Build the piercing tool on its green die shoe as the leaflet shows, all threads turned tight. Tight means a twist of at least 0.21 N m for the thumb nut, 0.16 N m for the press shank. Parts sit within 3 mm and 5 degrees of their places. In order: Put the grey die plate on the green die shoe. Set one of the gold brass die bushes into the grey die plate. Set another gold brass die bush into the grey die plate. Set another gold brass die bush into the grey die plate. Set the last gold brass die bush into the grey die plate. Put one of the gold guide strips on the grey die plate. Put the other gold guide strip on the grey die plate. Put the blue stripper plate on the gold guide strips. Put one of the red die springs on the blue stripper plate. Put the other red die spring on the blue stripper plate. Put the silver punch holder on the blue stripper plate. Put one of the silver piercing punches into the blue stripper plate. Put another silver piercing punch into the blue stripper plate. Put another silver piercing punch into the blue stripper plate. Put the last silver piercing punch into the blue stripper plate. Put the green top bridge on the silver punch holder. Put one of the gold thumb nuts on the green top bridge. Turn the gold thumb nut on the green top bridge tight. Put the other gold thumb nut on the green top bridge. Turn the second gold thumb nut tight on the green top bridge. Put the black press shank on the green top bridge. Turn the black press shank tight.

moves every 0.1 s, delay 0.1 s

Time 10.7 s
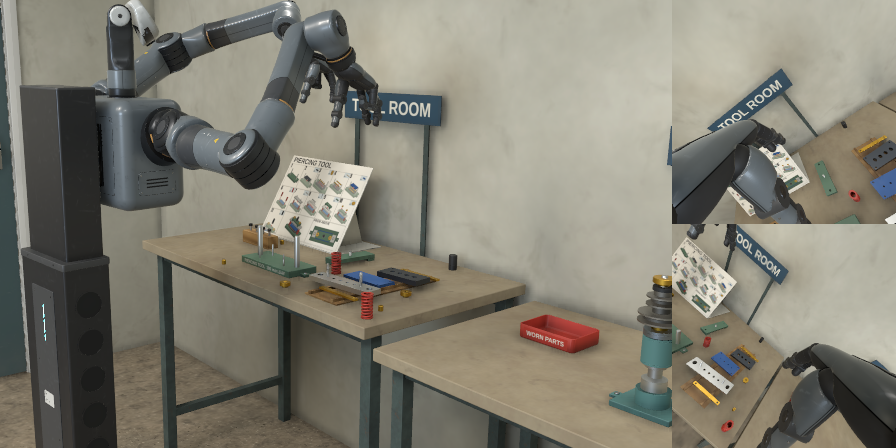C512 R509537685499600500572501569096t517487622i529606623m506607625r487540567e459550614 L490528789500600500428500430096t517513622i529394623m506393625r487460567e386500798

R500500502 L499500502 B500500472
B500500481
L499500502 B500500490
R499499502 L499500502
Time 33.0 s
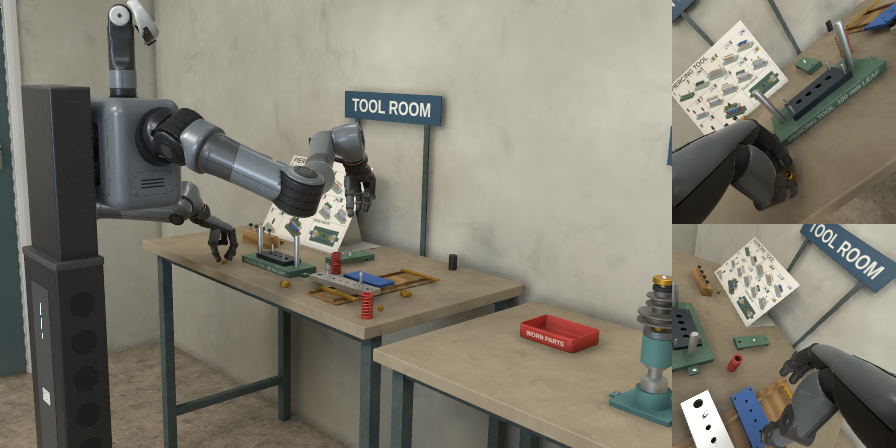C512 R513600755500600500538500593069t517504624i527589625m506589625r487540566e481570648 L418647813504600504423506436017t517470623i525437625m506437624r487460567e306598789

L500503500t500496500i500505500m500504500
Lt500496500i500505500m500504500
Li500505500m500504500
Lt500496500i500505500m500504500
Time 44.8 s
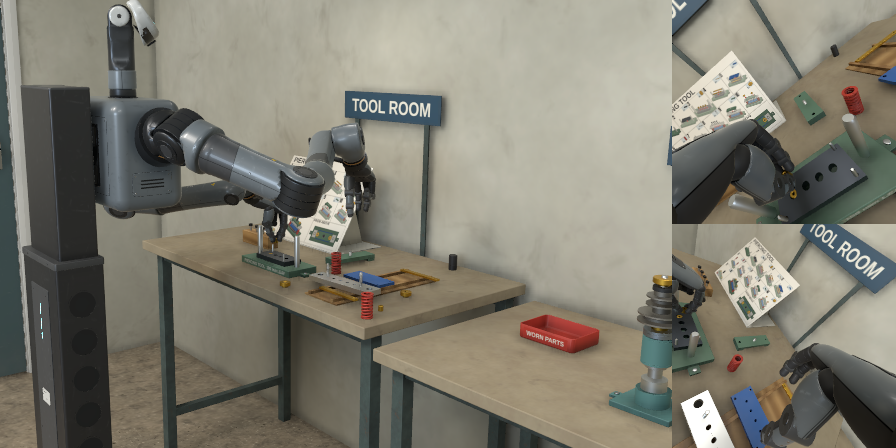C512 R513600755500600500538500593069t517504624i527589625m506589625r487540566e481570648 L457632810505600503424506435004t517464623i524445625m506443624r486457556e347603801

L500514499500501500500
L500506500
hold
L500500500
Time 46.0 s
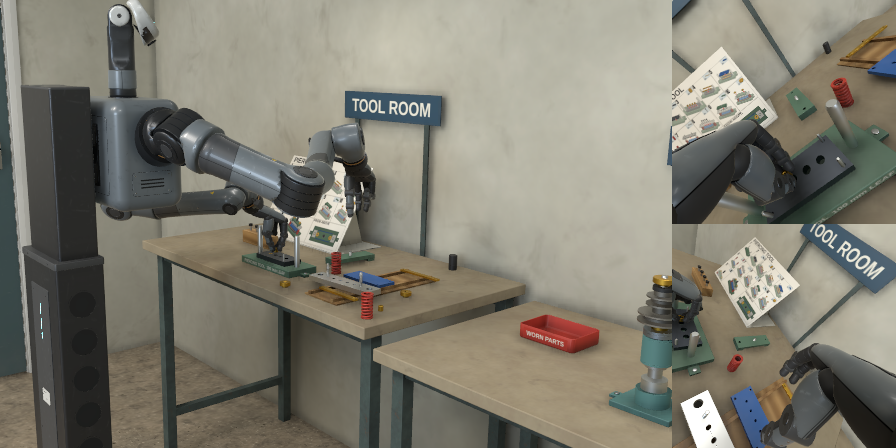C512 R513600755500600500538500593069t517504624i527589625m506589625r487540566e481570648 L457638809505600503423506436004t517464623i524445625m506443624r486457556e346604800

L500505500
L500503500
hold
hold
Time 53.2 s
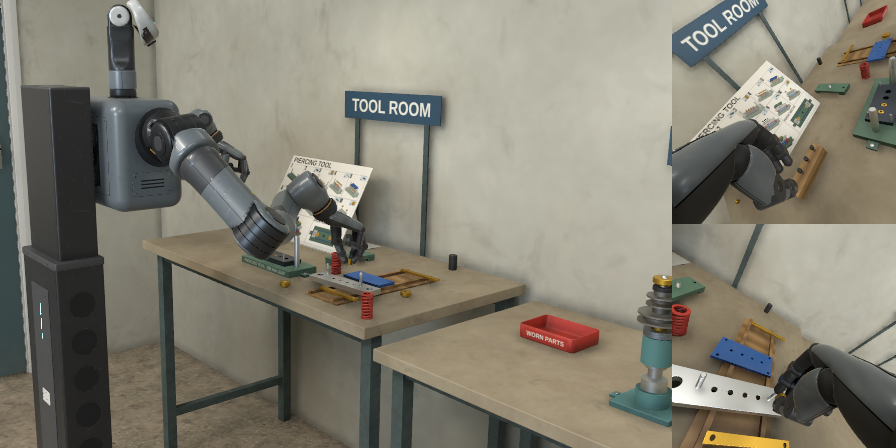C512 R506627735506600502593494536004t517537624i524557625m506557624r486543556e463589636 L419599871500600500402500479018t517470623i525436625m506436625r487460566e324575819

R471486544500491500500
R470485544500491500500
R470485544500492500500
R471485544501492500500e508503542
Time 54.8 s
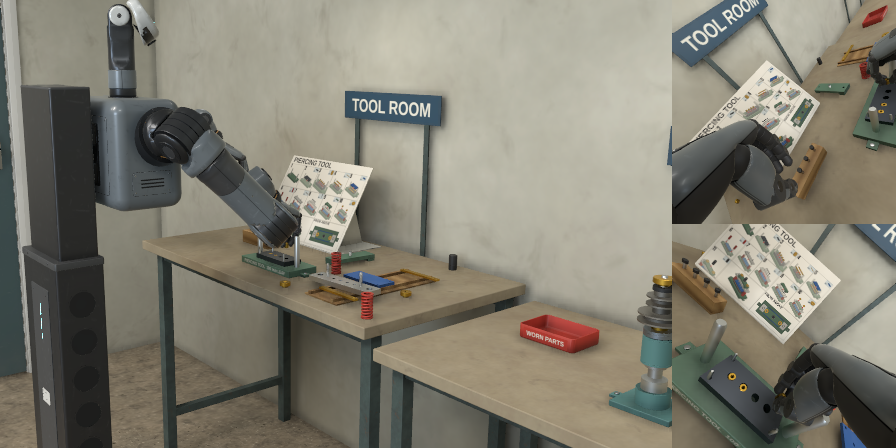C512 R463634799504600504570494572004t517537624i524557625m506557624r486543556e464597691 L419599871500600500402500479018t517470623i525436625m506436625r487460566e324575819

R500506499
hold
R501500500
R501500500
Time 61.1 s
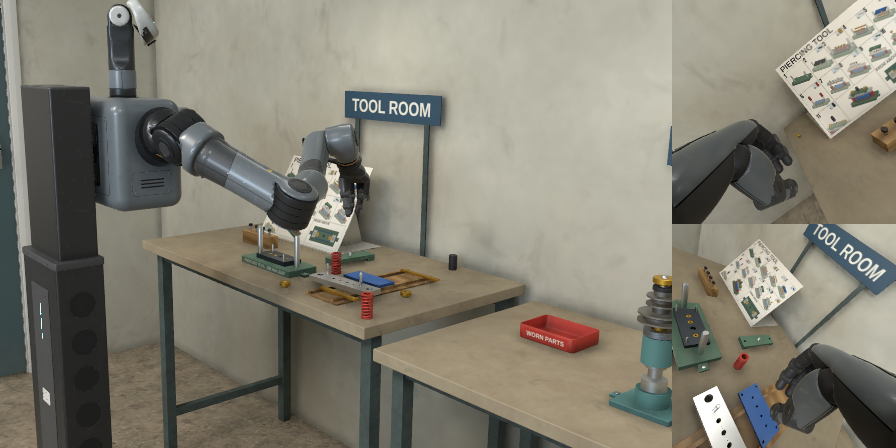C512 R509600752500600500537500593019t517529624i525564625m506564624r487540567e477577647 L390599920505600503423506436018t517470623i525435625m506436625r487460566e331567825

B501500500
B509500500
B521500500
B533500500
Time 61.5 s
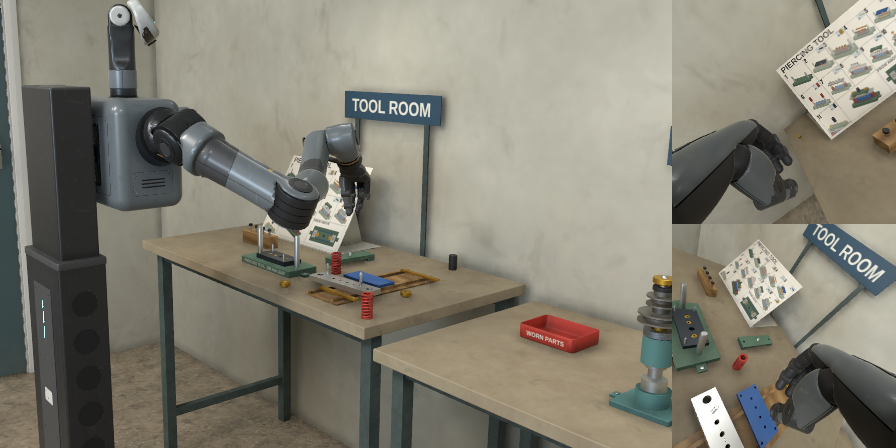C512 R510599753501600500537500593019t517529624i525564625m506564624r487540567e478577648 L391598921505600504423506436018t517470623i525435625m506436625r487460566e332567825

B543500500
B552500500
B558500500
B562500500
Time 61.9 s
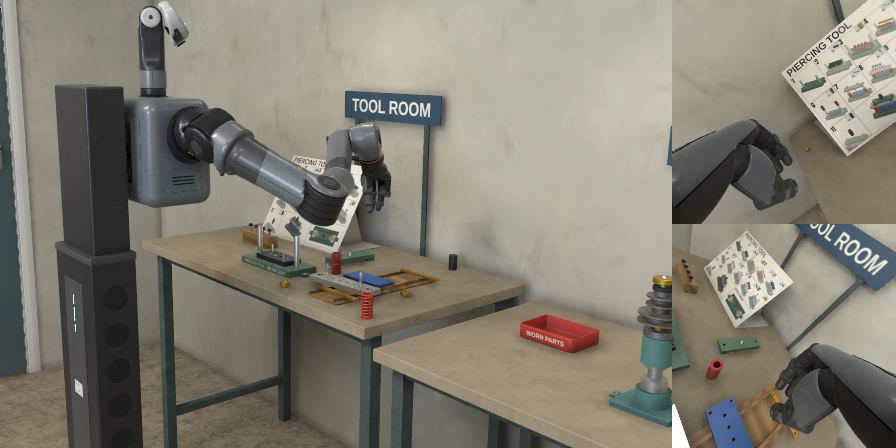C512 R527600767500600500537500593019t517529624i525564625m506564624r487540567e492577659 L407599934505600503423506436018t517470623i525435625m506436625r487460566e346567837

B562500500
B559500500
B553500500
B545500500
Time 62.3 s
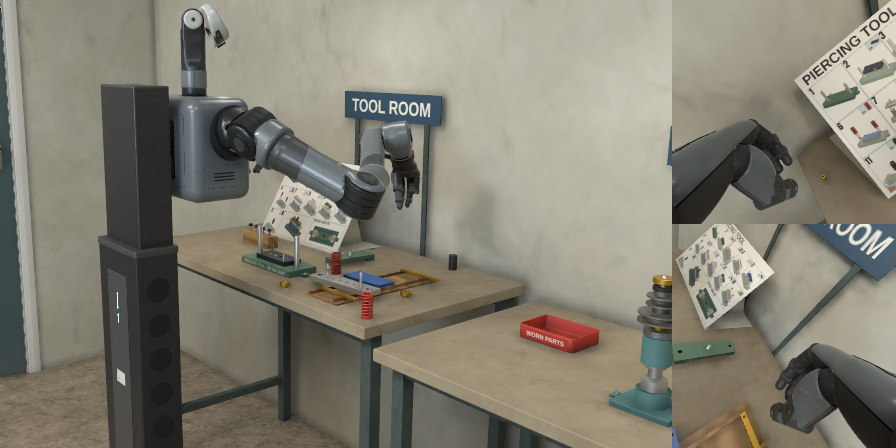C512 R548601784500600499537500593019t517529624i525564625m506564624r487540567e513577676 L428599951505600503423506436018t517470623i525435625m506436625r487460566e367567854

L498498498 B535500500
B523500500
B510500500
hold
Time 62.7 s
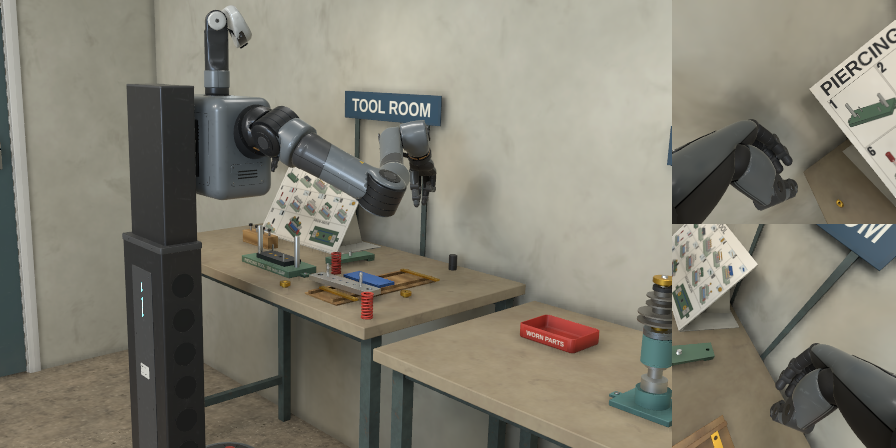C512 R558601793500600499537501593019t517529624i525564625m506564624r487540567e525577686 L439600960504600503423505436018t517470623i525435625m506436625r487460566e379567864

hold
L499510498 B500500500
L503524500
L504537501
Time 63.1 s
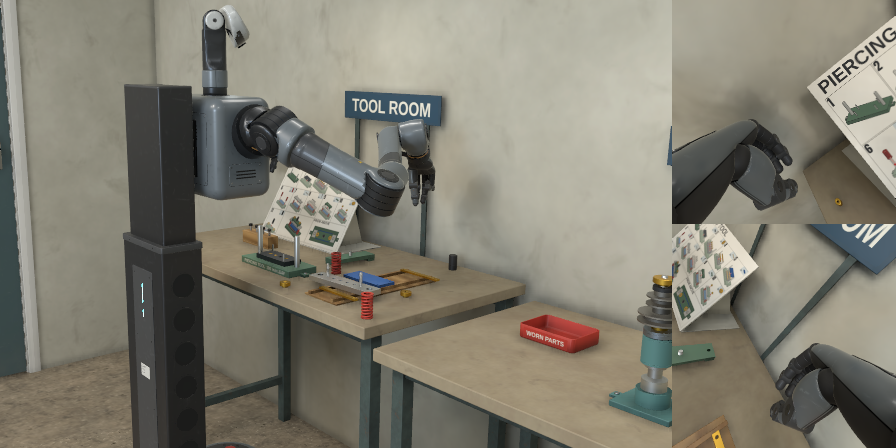C512 R557600792500600500537500593019t517529624i525564625m506564624r487540567e526577686 L438602959505600504423506436018t517470623i525435625m506436625r487460566e379568864

L501543501
L499545499
L499545499
L500545499
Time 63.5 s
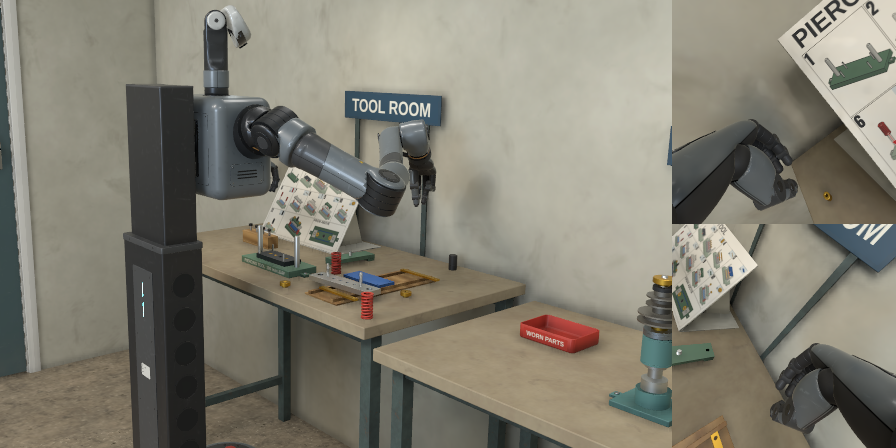C512 R558600792500600500537500593019t517529624i525564625m506564624r487540567e526577686 L439621959505600503423506436018t517470623i525435625m506436625r487460566e382574862

L501542500
L501532500
L500521500
L499511499
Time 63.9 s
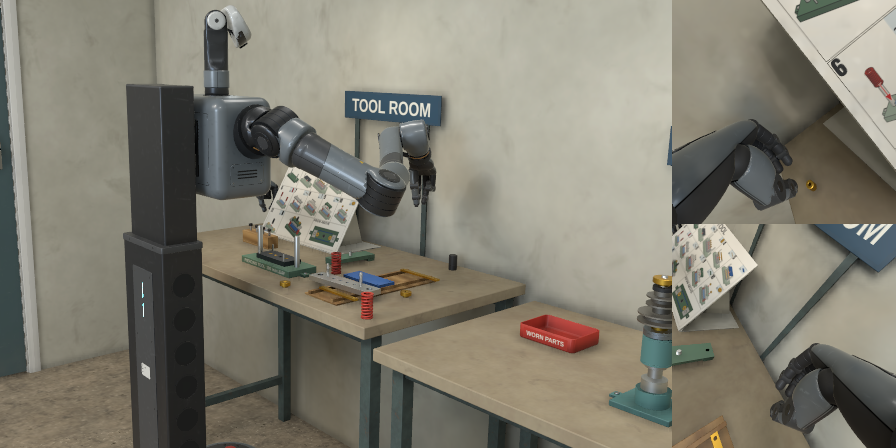C512 R558600792500600500537500593019t517529624i525564625m506564624r487540567e526577686 L439637960505600503423506436018t517470623i525435625m506436625r487460566e388579861

L500504499
L500501500
hold
hold
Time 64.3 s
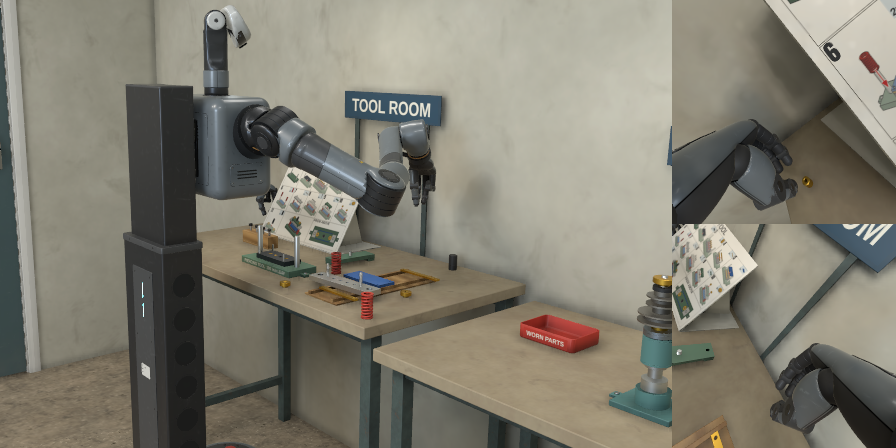C512 R558600792500600500537500593019t517529624i525564625m506564624r487540567e526577686 L439639959505600503423506436018t517470623i525435625m506436625r487460566e389579861

hold
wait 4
L501507494
L502515489
L502518491
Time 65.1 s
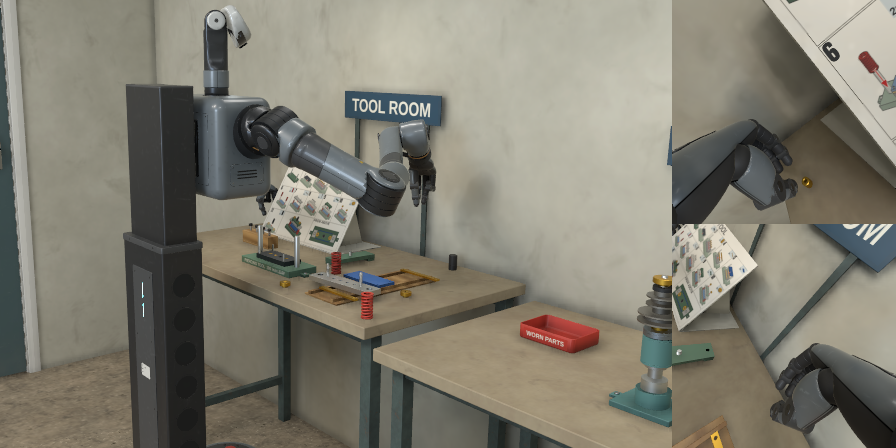C512 R558600792500600500537500593019t517529624i525564625m506564624r487540567e526577686 L439640959505600503423506436018t517470623i525435625m506436625r487460566e388580860

L501516496t500498500i500504500m500504500
L501511498t500495500i499506500m500506500
L500506499m500506499
L499502500t500496500i499506499m500506499
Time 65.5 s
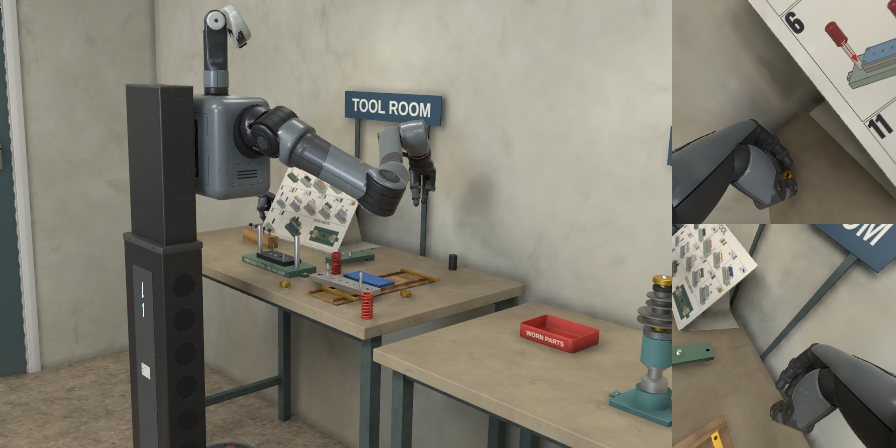C512 R558600792500600500537500593019t517529624i525564625m506564624r487540567e526577686 L440647956505600503423506436014t517469623i525438625m506439625r487460566e388583859

L500501500t500496500i499506500m500506500
Lt500501500i499506500m500503500
Lt500498499i500501499m500500499
Lt501493498i500501498m500501498r500500498
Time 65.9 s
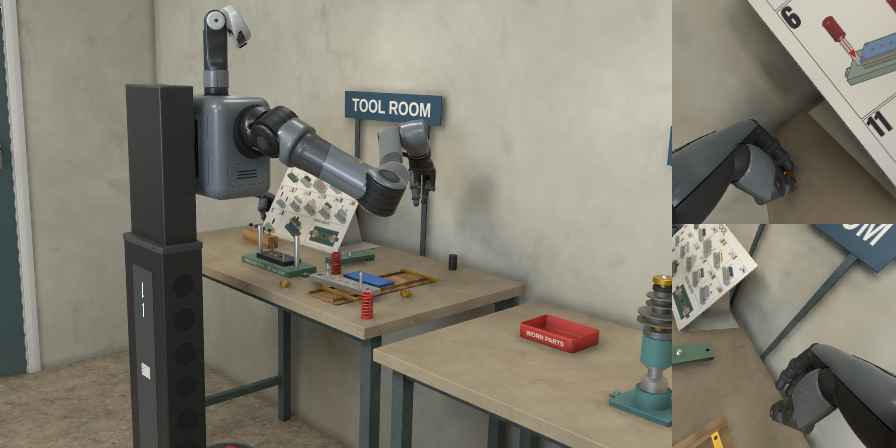C512 R558600792500600500537500593019t517529624i525564625m506564624r487540567e526577686 L440647956505600503423506436006t517466624i524444625m506444625r487460566e389583859

Lt501490497m500502498r500500497
Lt500494498m500502499
Lt500496499r500500497
Li500503499m500503499r500500497
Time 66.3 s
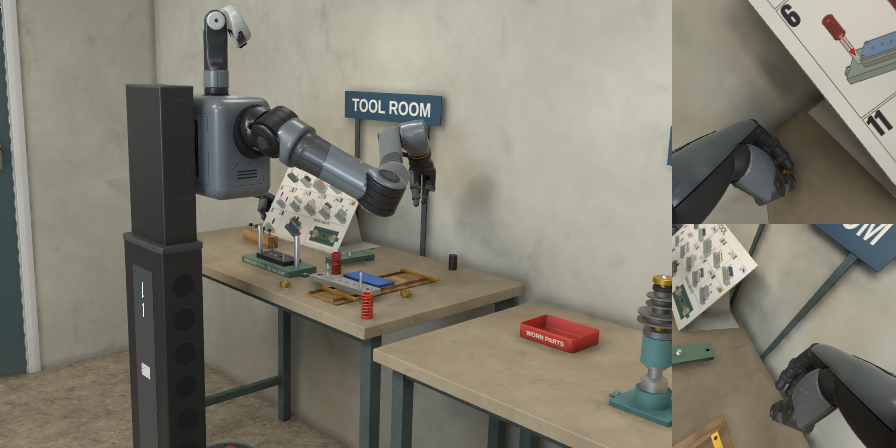C512 R558600792500600500537500593019t517529624i525564625m506564624r487540567e526577686 L440648956505600503423506436004t517464623i524443624m506443624r487460564e389583859

L500497499
L500494500r500499498
L499489500
L500486500
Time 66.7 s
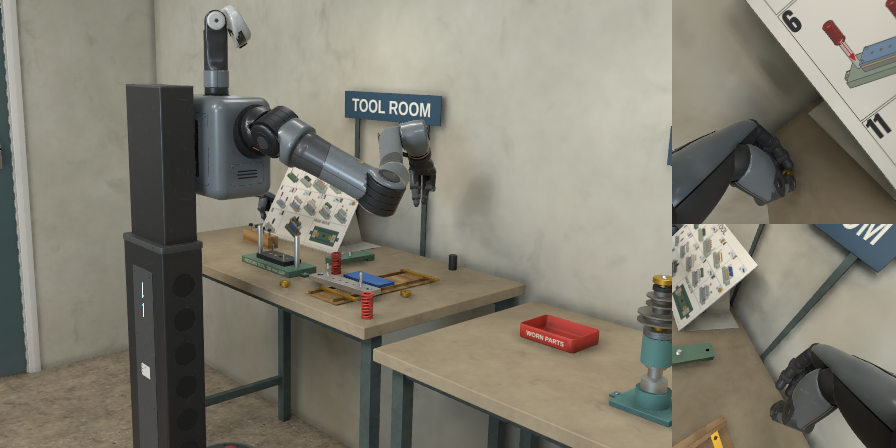C512 R558600792500600500537500593019t517529624i525564625m506564624r487540567e526577686 L440647956505600503423506436005t517465623i524443624m506444624r487459561e388583859

L500490500m500502499r500499498
hold
hold
hold
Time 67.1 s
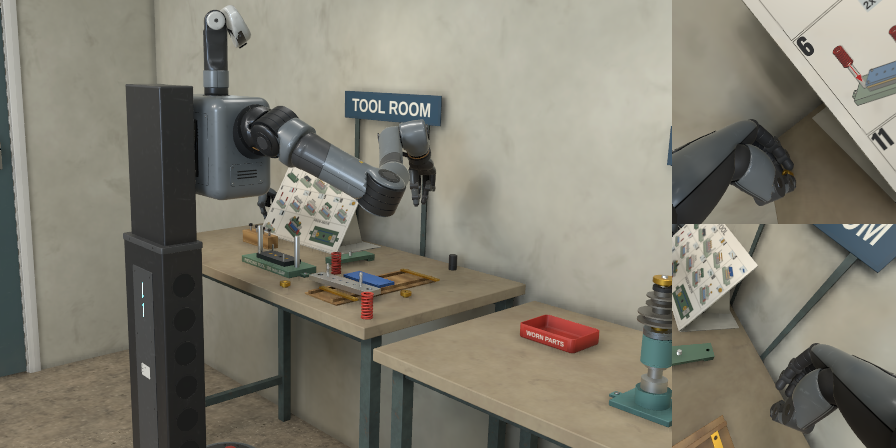C512 R558600792500600500537500593019t517529624i525564625m506564624r487540567e526577686 L440643956505600503423506436005t517465623i524443624m506444624r487458559e386582859

B497500500
B488500500
B474500500
B461500500
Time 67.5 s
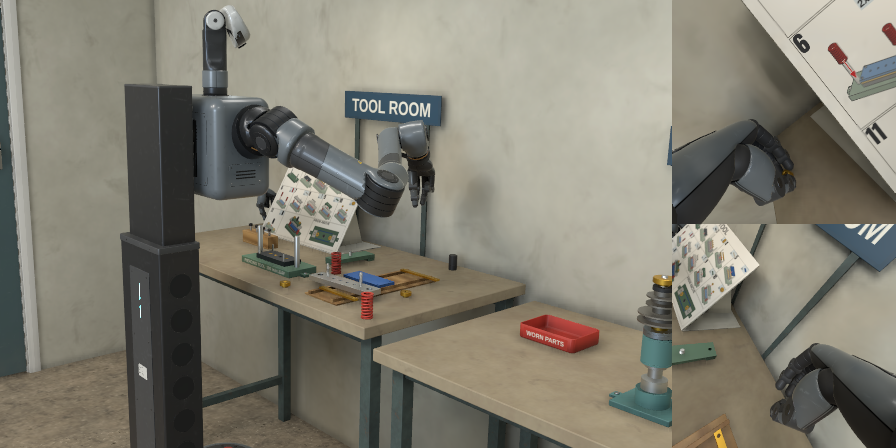C512 R556601791500600499537501593019t517529624i525564625m506564624r487540567e524577685 L438644954504600503423505436005t517465623i524443624m506444624r487458558e385582857

B451500500
B444500500
B440500500
L500500500 B439500500
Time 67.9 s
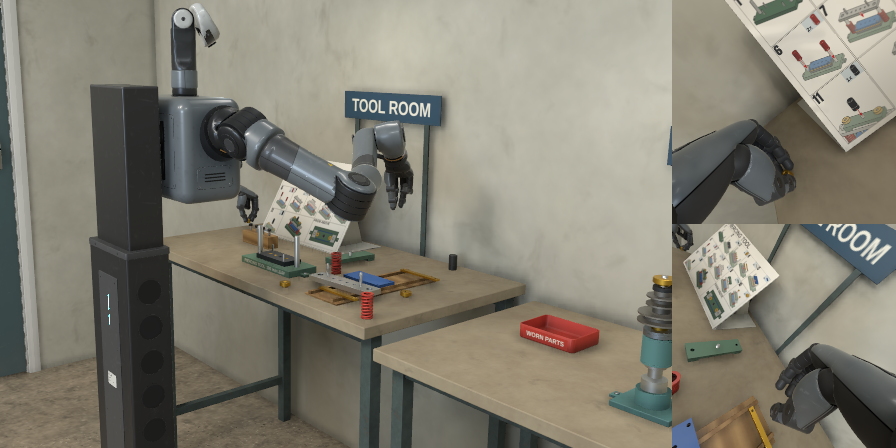C512 R538600776500600500537500593019t517529624i525564625m506564624r487540567e508577672 L420643940505600503423506436005t517465623i524443624m506444624r487458558e369582845

B442500500
B447500500
B456500500
B467500500
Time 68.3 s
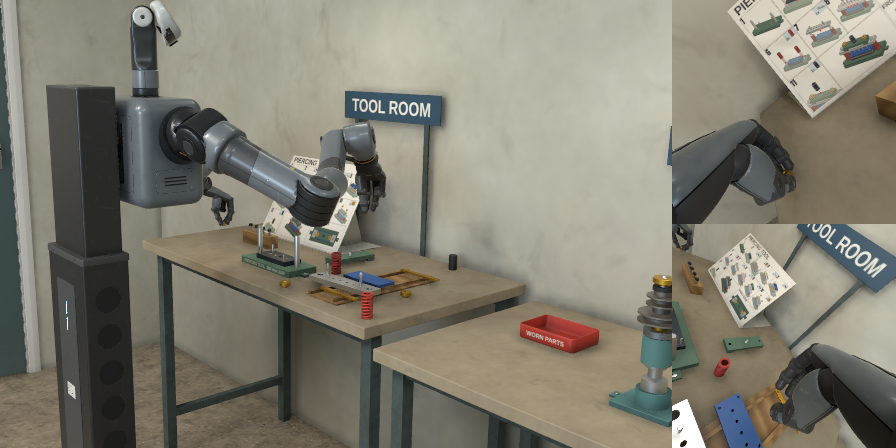C512 R518600760501600500537500593019t517529624i525564625m506564624r487540567e489577656 L400642924505600504423506436005t517465623i524443624m506444624r487458558e349582828

B481500500
hold
hold
hold
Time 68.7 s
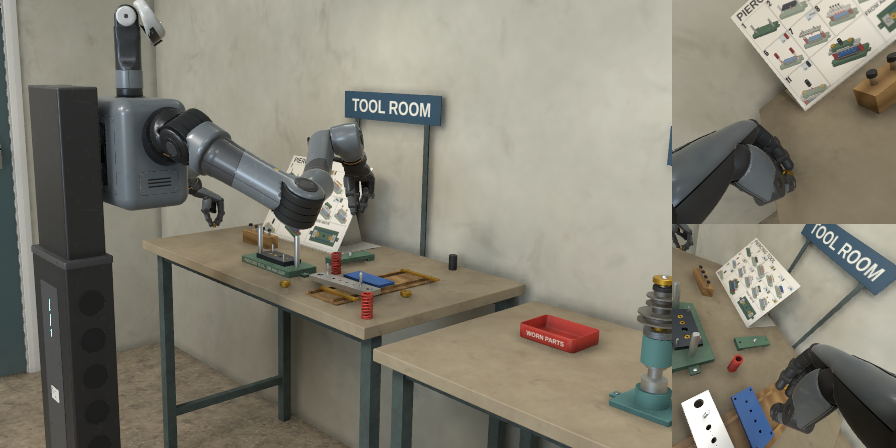C512 R513600756501600500537500593019t517529624i525564625m506564624r487540567e481577650 L395642919505600504423506436005t517465623i524443624m506444624r487458558e341582822

hold
hold
hold
hold
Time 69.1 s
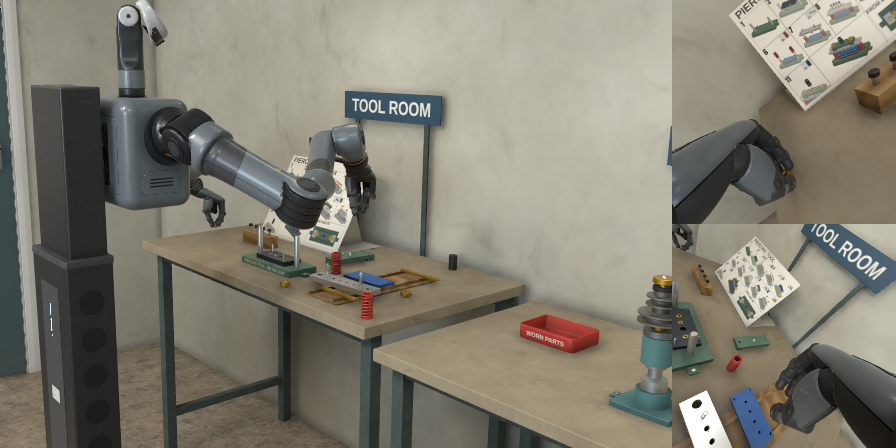C512 R513600756500600500537500593019t517529624i525564625m506564624r487540567e482577650 L395642920505600503423506436005t517465623i524443624m506444624r487458558e342582822

Lt499496499i500502500
hold
hold
L501487498
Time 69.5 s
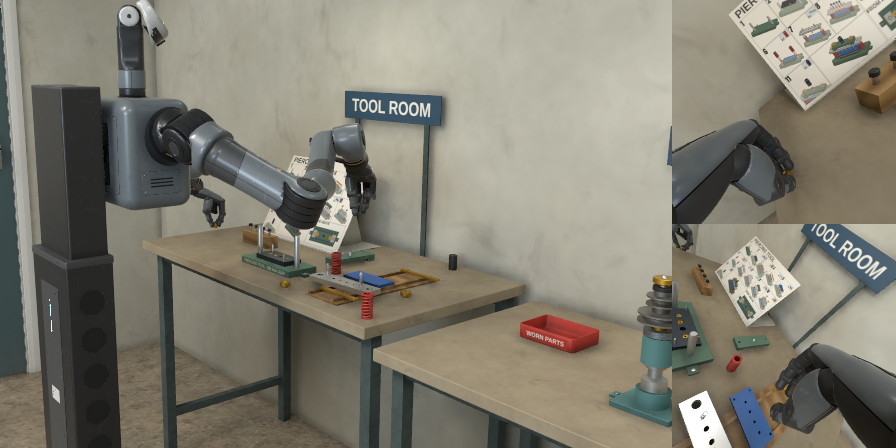C512 R514600756500600500537500593019t517529624i525564625m506564624r487540567e482577650 L396643920505600503423506436005t517465623i524443625m506444624r487458558e342582822

L505474496
L509466487
L513465477
L518473466
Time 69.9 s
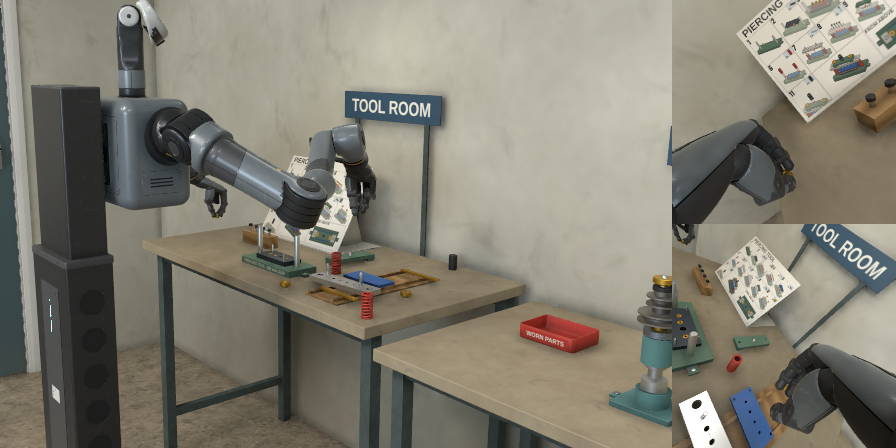C512 R514600756500600500537500593019t517529624i525564625m506564624r487540567e482577650 L398631916505600504423506436005t517465623i524443625m506444624r487458558e336582822

L523484458t500495498m500503499
L525491455t500494498i500503499
L526493455r500500499
L526494455
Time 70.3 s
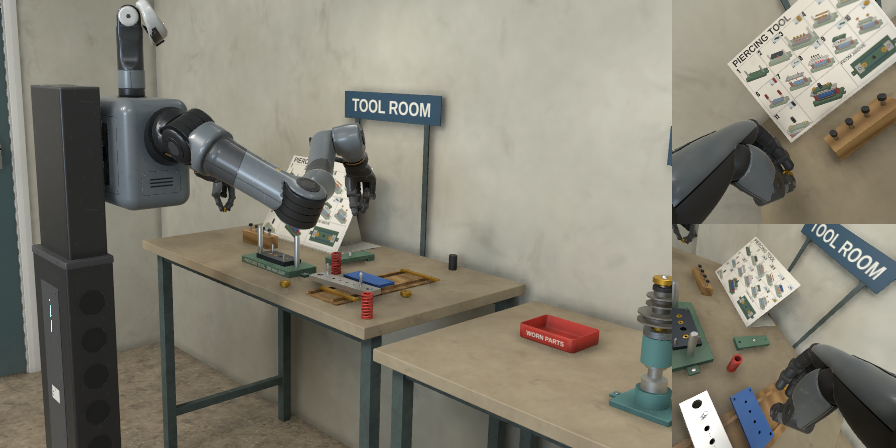C512 R514600756500600500537500593019t517529624i525564625m506564624r487540567e482577650 L408624898505600504423506436004t517464623i524443625m506444624r487458558e327585816

L526494454m500504498r500499498
L525494454
L525494454
L525493455
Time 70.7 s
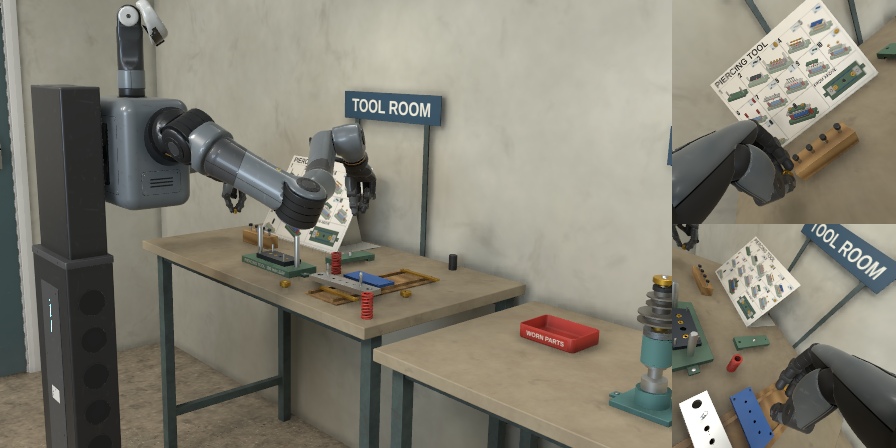C512 R514600756500600500537500593019t517529624i525564625m506564624r487540567e482577650 L420622878505600504423506436004t517464623i524443625m506444624r486457557e325590812

L526493455
L526494455
L525494455
L525493455
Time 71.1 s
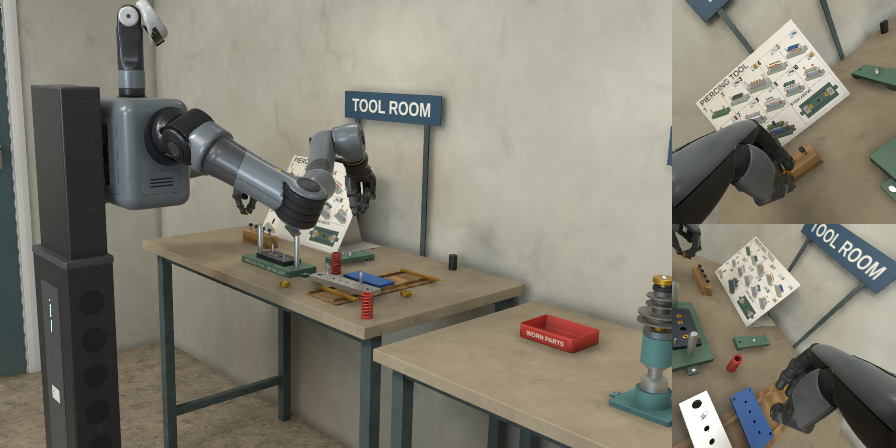C512 R514600756500600500537500593019t517529624i525564625m506564624r487540567e482577650 L431619858505600504423506436004t517464623i524443625m506444624r486457556e327595809

L525493455
L526494455
L526494455
L525493454
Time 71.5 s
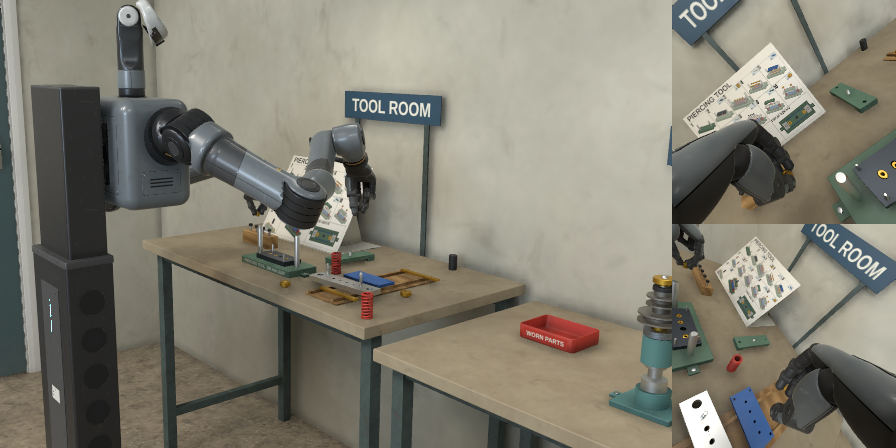C512 R514600756500600500537500593019t517529624i525564625m506564624r487540567e482577650 L442616838505600504423506436004t517464623i524443625m506444624r486457556e335599807

L525494454
L525497455
L525502456
L523514459e522506491
